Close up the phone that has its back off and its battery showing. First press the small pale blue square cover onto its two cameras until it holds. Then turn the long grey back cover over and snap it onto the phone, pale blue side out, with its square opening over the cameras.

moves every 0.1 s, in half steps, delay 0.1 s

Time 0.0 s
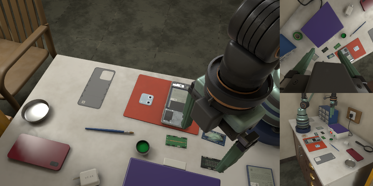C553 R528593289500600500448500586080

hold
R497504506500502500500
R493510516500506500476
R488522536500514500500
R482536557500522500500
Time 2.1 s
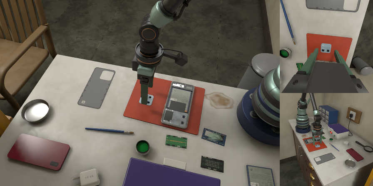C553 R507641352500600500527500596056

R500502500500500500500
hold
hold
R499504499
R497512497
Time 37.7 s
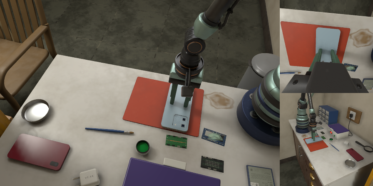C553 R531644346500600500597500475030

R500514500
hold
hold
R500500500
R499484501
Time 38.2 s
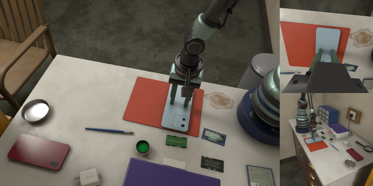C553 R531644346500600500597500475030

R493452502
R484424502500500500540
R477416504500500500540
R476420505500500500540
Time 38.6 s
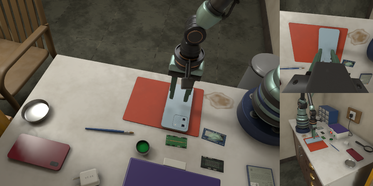C553 R529635346500600500597500475030

R480440503500500500536
R487462502
R494482500
hold
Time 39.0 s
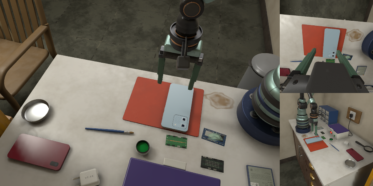C553 R525622347500600500597500475080

hold
hold
hold
hold
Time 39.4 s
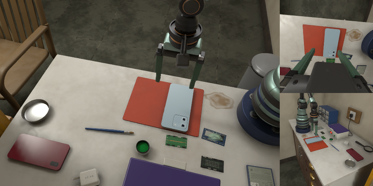C553 R525621347500600500597500475080

hold
hold
hold
hold
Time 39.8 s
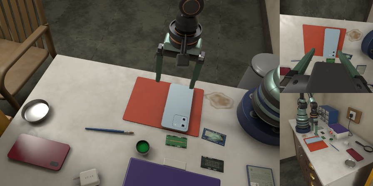C553 R525621347500600500597500475080

done
